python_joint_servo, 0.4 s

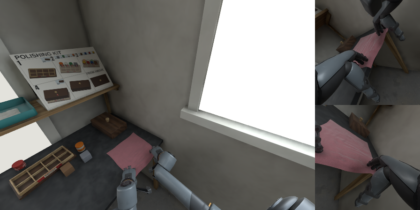R joints -1 17 -22 93 -11 -44 35, 566 -225 5, 18 -3 -98, 98 -3 18, 96, tips 17 -13 122, 29 106 123, 6 106 125, -18 107 121. L joints 38 25 -85 91 -7 -64 89, 493 -54 8, 14 1 -99, -97 21 -13, 96, tips 16 13 122, 29 -106 123, 6 -107 125, -18 -107 121. Torso joints 725. Base. Head -25 32. Camera 130 -38 722, 77 -36 -53, -42 -91 0
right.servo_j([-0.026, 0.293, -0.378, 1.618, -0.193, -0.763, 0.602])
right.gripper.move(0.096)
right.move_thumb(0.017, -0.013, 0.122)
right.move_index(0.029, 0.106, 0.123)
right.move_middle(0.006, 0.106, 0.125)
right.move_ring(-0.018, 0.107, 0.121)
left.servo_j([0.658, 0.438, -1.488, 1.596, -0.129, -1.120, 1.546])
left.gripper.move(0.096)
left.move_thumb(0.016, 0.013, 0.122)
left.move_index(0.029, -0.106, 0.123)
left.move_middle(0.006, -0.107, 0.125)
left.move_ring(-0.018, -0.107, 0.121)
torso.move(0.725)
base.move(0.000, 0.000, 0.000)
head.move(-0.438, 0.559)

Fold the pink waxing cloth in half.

right.servo_j([-0.021, 0.297, -0.383, 1.610, -0.169, -0.779, 0.595])
right.gripper.move(0.088)
right.move_middle(0.006, 0.094, 0.127)
left.servo_j([0.646, 0.441, -1.493, 1.609, -0.113, -1.131, 1.538])
left.gripper.move(0.088)
left.move_thumb(0.017, 0.013, 0.122)
left.move_index(0.029, -0.107, 0.123)
left.move_middle(0.006, -0.094, 0.127)
